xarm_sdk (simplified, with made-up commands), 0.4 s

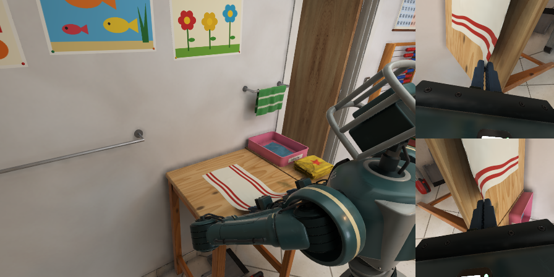R 373 -121 74, 80 0 -60, 60 1 80, 2. L 377 106 71, 81 0 -59, -59 -1 -81, 6. Base. Camera -165 665 762, 77 -47 -43, -52 -85 1
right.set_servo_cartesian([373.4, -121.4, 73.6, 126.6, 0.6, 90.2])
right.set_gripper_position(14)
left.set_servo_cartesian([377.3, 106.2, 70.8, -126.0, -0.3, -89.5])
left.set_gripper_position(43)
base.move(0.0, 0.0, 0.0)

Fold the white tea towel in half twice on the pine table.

right.set_servo_cartesian([390.8, -120.8, 142.8, 140.7, 0.8, 90.9])
right.set_gripper_position(0)
left.set_servo_cartesian([391.7, 105.4, 141.1, -140.2, -0.2, -89.6])
left.set_gripper_position(4)
base.move(-0.1, 0.0, 0.0)
